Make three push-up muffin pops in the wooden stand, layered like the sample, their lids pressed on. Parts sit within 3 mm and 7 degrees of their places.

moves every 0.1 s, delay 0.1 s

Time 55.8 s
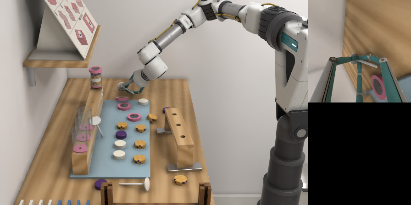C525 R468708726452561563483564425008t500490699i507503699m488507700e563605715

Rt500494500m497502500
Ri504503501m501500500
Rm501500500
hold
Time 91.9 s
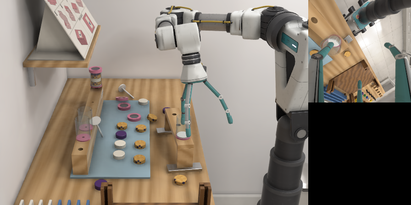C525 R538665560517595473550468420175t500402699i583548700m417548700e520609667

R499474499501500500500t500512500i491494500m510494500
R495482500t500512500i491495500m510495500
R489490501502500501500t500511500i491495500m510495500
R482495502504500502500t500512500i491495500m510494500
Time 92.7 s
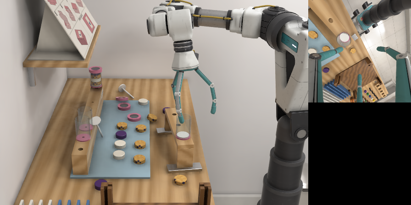C525 R528656562513597480551476418121t500434700i559534700m443533700e518602664

R465500505510500507500t500511500i491495500m510494500
R465501504511500507500t500512500i491495500m510494500
R465500504511500508500t500512500i490495500m510494500
R466501504512500508500t500512500i490494500m510494500
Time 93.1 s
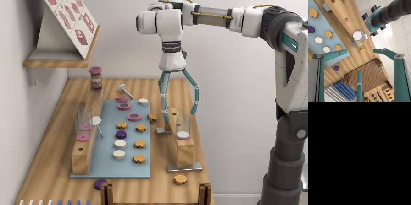C525 R516657564506599491553489416093t500449700i548528700m455526700e517598659

R465501505512500508500t500505500i490494500m504498500
R466502504512500508500t500504500i496497500m504498500
R465502505511500508500i495497500e497486481
R465502504511500508500t500508499i492495499m509495499e498485482
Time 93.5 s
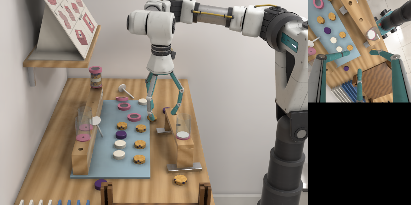C525 R503658567498600504553505415074t500458700i538522700m462522700e515593652

R465502505511500507500t500501500i498499500m501499500e498488482
R465503505511500507500t500499500
R465502505510500507500
R465503505510500507500m499501500
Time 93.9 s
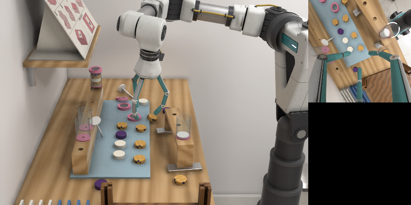C525 R490659570490598517552519417068t500460700i535520700m465520700e514589645

R465503505509500506500
R465503505508500506500
R465503505506500505500
R464503506
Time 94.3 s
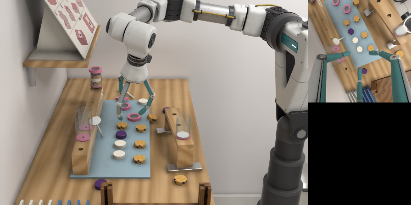C525 R477660572484595527550531419069t500459700i536521700m465521700e514587639

R464503507502500502500
R464503507
R464503507
R464503507
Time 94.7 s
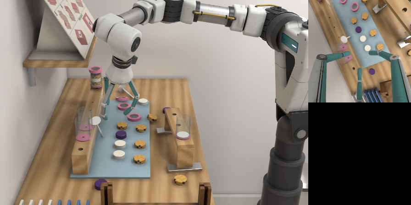C525 R465661575483594529550534420069t500459700i536521700m465521700e514588636

R464504507
R464504507
R464505507
R464505506
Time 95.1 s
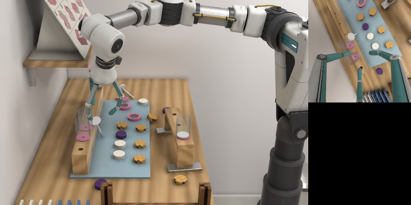C525 R452663578483594529550534420069t500459700i536521700m465521700e513590632

R467506506
R473506505
R481506504
R490503502
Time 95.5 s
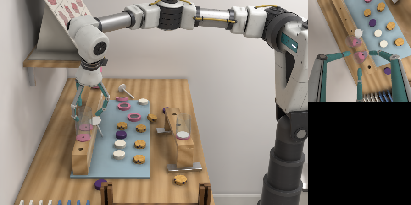C525 R441665580483594529550534420069t500459700i536521700m465521700e513592626

hold
hold
hold
hold
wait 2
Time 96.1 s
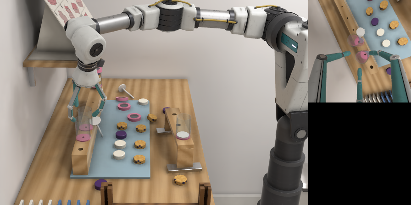C525 R439666580482594529550534420069t500459700i536521700m465521700e513593625

R502498499
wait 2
R502504500
R502511500
R502519501
R501523500
R501523500
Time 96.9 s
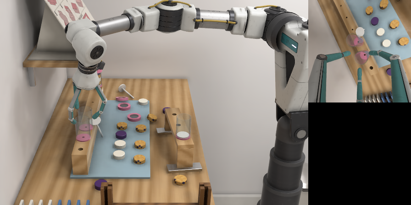C525 R439669581482594529550534420069t500459700i536521700m465521700e513594625

R501520499
R502512499
hold
hold
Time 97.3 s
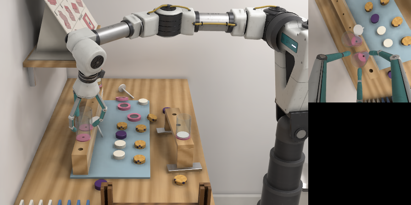C525 R439676581482594529550534420069t500459700i536521700m465521700e513598625

Rt500503500i497498500m502498500
Rt500508500i492496500m507496500
Rt500512500i489494500m510494500
Rt500502499i497498499m503499499
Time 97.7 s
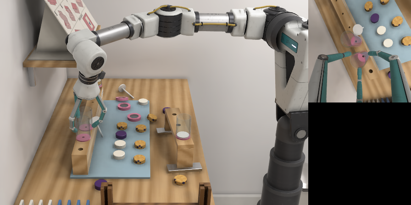C525 R439677581482594529550534420063t500462700i533519700m467519700e513598625

Rt500507499i491495498m509495498
Rt500512497i485491496m515492496
Rt500516497i482489495m518489495
Rt500513497i482490495
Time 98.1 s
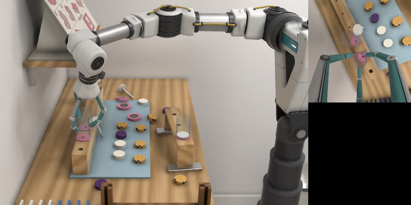C525 R439677581482594529550534420048t500470699i526515699m474515699e513598625

Rm517490495
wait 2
R501495499
R501490499
R501485499
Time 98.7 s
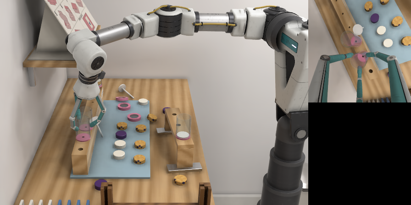C525 R439677581482594529550534420047t500471699i526515699m474515699e513598625

R502483500
R505483500
R508483501
R515484502
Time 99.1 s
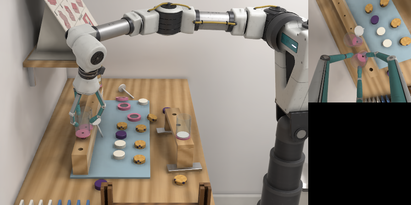C525 R439672581482594529550534420047t500471699i526515699m474515699e513596626

R522485503m518491495
R537485506
R550485508
R562486511
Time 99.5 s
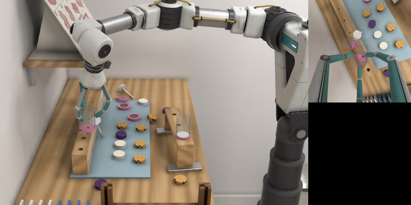C525 R445667582482594529550534420047t500471699i526515699m474516699e513592632

R569489512
R572491512
R573494512e508492536
R574496512
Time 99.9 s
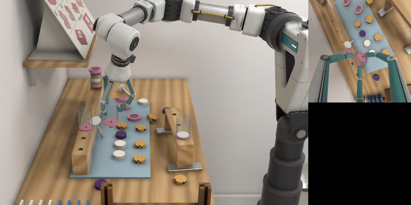C525 R467664586481594529550534420047t500471699i526515699m474516699e515589647

R574497512
R574499512e508490523
R573500512e508486519
R570502512e507488515
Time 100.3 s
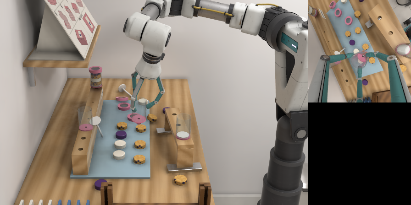C525 R491663590481594529550534420047t500471699i526515699m474516699e517586657

R565504511
R551506508i482491495
R535506505
R520504502
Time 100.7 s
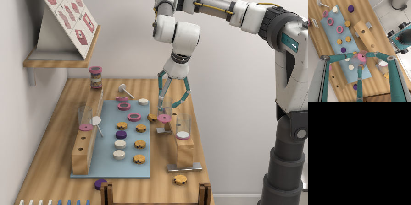C525 R512664594481594529550534420047t500471699i526515699m474516699e519583660

hold
R504500500
hold
hold
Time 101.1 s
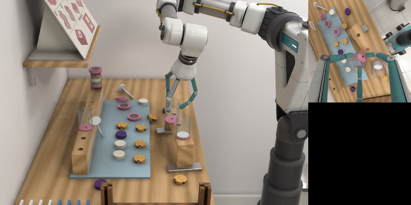C525 R517665595482594529550534420047t500471699i526516699m474516699e519584661

R501499499
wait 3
R501500498m519492496
hold
hold
R501499499
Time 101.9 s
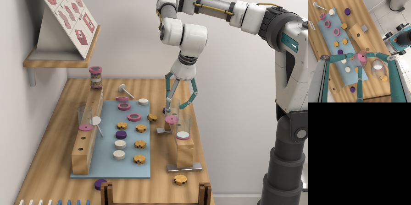C525 R517666595482594529550534420047t500471698i526516699m474516699e519584660

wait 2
R505499503499500500500
R510500507498500500500i481492495m519490495
R515501513497500499500
R518502515496500499500
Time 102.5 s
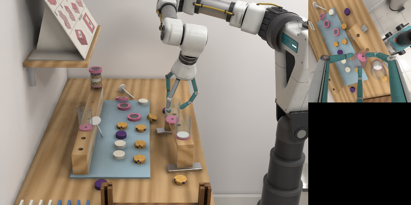C525 R518666596482594528550533420047t500471698i526516699m474516699e519585662

R515505512
R510507507498500499500
hold
R503503500
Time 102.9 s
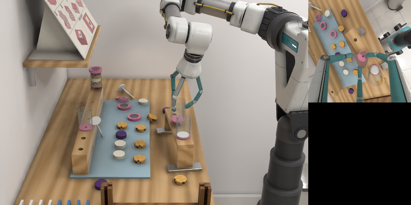C525 R523668600483595524550530419047t500471698i525516699m474516699e522586668

R502500499
Rt500511498i482491495m519492494
hold
hold
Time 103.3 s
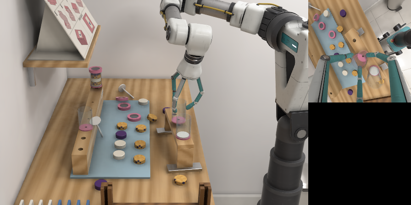C525 R523669600483596524550529419047t500471698i526516699m474516699e522587669

hold
R501500499
R501501499
R501503499
R501503499
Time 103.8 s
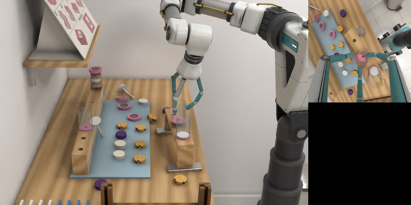C525 R523669600483596524550529419047t500471699i526516699m474516699e522587669

R501504499
hold
hold
hold
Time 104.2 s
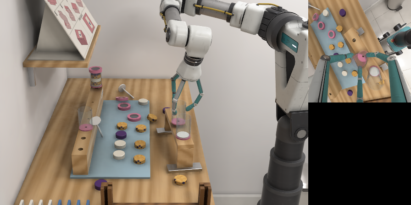C525 R523670600483596524550529419047t500471699i526516699m474516699e521588669

hold
R502502499
R502504499
R502507499
R501507499t500508498i486494496m515493496
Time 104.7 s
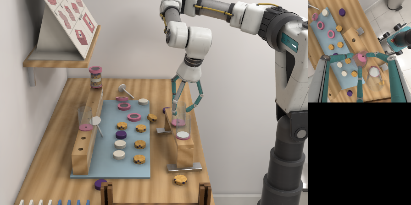C525 R523671600483596524550529419047t500471699i526516699m474516699e521588669

Rt500503499i495498499m505498499
Rt500499500i501500500m499500500
Rt500499500i501500500m499501500
Rt500498500i501501500m499501500
Rt500498500i502501500m498501500
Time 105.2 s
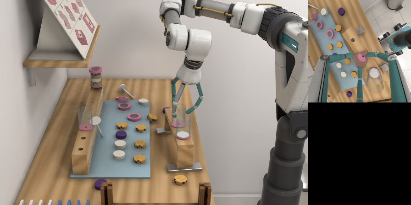C525 R523673600483596524550529419051t500470699i528517699m472517699e521589668

Rt500494500i505503500m495502500
Rt500492500i506503500m494503500
Rt500493501i505502500m495502500
hold
hold
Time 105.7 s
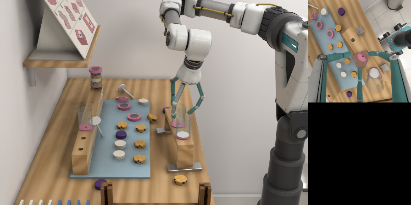C525 R523673600483596524550529419065t500461699i533520699m467520699e521590669

hold
R501493499
R501484500t500503500i498499500m502498500
R500469502499502501500t500508500i493496500m507496500e508481510
R499456506498505501500t500512500i490494500m510494500e512478516
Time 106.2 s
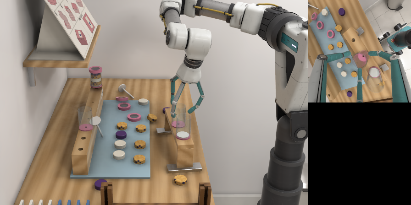C525 R523672600483596524550529419066t500460700i534520699m466520699e521589669

R493452519497510502500t500512500i490494500m510494500e521477532
R487455534496514502500t500512500i490494500m510494500e530486548
R480469548495517503500t500505500i496497500m508495500
R477481557494519503500t500505500i496498500m504498500
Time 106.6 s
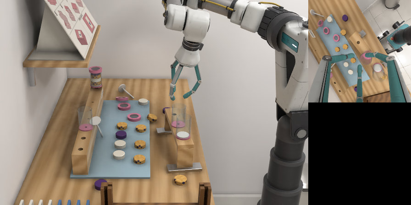C525 R521657606484596523542528414038t500476700i522513699m478513699e527581677

R475494561493522504500i498499500
R474502562493523504500t500507498i492495498m506497498
R474508562492524505500t500501500i500499500m500500501
R474512561492525505500i500500501m500500501
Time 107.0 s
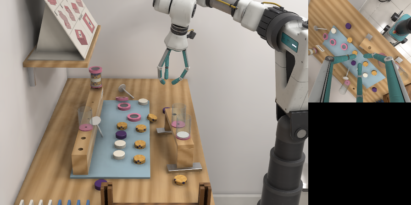C525 R512653625485597518519521404026t500482699i517510699m483510699e542585698

R475514561492526505500t500497501m498501501e552518540
R475516560492527505500
R475517560492528505500
R475519559491528505500
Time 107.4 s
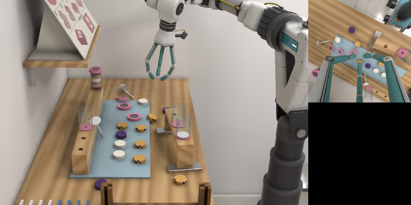C525 R503658646485598513489512401027t500481700i517510700m483510699e559592712

R476520560491528505500
R476521559491528506500
R476522559492528506500
R476523559492528506500
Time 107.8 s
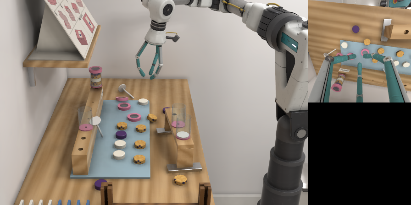C525 R494665666483598507457500410027t500480700i517510700m483510699e572597719

R476524558492528505500
R476524558491527505500
R476525557492527505500
R477526558492526505500
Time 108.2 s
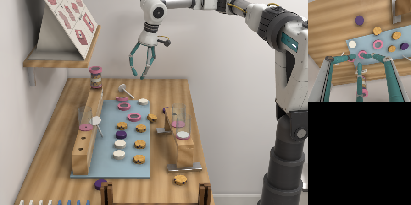C525 R485674685480598504431488429027t500480700i517510700m483510699e580601722

R477526556492525505500
R477526556493524505500
R477527556493522505500
R477528555494521505500
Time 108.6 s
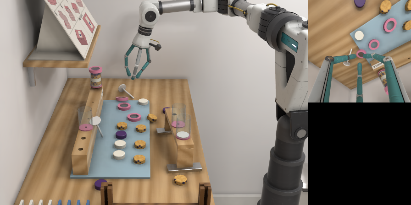C525 R477683705476597501414479454027t500480700i517510700m483510699e582602723

R478528552495519505500e484504496
R480526547496516504500e481503494
R485521536497512503500
R490515524498508502500
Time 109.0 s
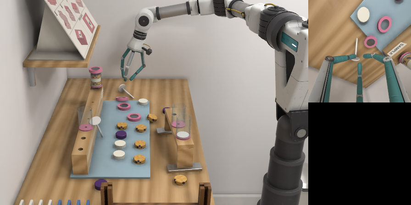C525 R469693723472596500407473476027t500480700i517510700m483510699e577603721

R495508512
hold
hold
hold
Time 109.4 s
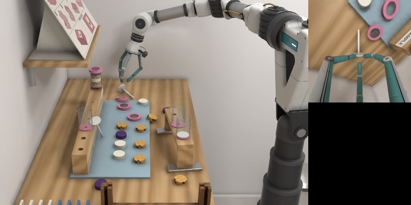C525 R466697729470596500406471483027t500480700i517510700m483510699e574604720

hold
hold
R502497498
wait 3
R502502499
R502506498
